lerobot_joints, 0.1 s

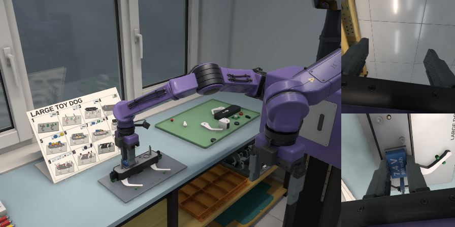R joints 109 -8 -51 78 81 -73 -42, 544 -458 797, 0 1 -100, -13 99 1, 29. L joints 161 1 16 97 15 -77 39, 492 151 1017, 0 0 -100, 0 100 0, 94. Torso joints 658. Base. Camera 1026 476 1461, -54 -73 -41, -80 60 -1
{"right_j1.pos": 109.4, "right_j2.pos": -8.0, "right_j3.pos": -50.7, "right_j4.pos": 77.7, "right_j5.pos": 80.7, "right_j6.pos": -72.9, "right_j7.pos": -42.2, "right_grip.pos": 31, "left_j1.pos": 161.4, "left_j2.pos": 1.0, "left_j3.pos": 15.9, "left_j4.pos": 97.2, "left_j5.pos": 15.2, "left_j6.pos": -77.0, "left_j7.pos": 39.3, "left_grip.pos": 100, "t1.pos": 658.3, "forward.pos": 0.0, "left.pos": 0.0, "turn_left.pos": 0.0}

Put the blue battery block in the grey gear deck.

{"right_j1.pos": 108.8, "right_j2.pos": -8.4, "right_j3.pos": -50.8, "right_j4.pos": 77.5, "right_j5.pos": 80.4, "right_j6.pos": -72.2, "right_j7.pos": -41.9, "right_grip.pos": 0, "left_j1.pos": 161.4, "left_j2.pos": 1.0, "left_j3.pos": 15.9, "left_j4.pos": 97.3, "left_j5.pos": 15.1, "left_j6.pos": -76.9, "left_j7.pos": 39.2, "left_grip.pos": 100, "t1.pos": 658.3, "forward.pos": 0.0, "left.pos": 0.1, "turn_left.pos": 0.0}
